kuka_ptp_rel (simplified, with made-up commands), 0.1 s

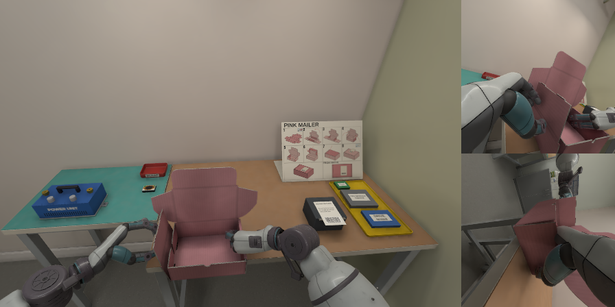R joints 40 24 -36 106 60 -52 -88, 664 56 30, 67 29 -68, -31 95 9, 3, tips 15 48 151, 30 71 154, 5 72 153. L joints -8 54 3 117 134 -10 -31, 546 314 104, 38 -80 -46, -91 -24 -34, 43, tips 22 -31 152, 30 -91 154, 6 -97 153. Torso joints 496. Base. Head 9 32. Camera 189 14 686, 84 14 -53, 16 -99 0

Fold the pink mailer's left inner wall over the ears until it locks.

R: GRIP(0.0)
L: PTP_REL {A1 1.31, A2 -1.98, A3 0.94, A4 -1.49, A5 -0.89, A6 -4.54, A7 -3.13}
L: GRIP(63.0)
L: SET_thumb({thumb_x -0.5, thumb_y -2.8, thumb_z 0.6})
L: SET_index({index_x 0.0, index_y 1.2, index_z -0.3})
L: SET_middle({middle_x 0.0, middle_y 2.8, middle_z 0.0})
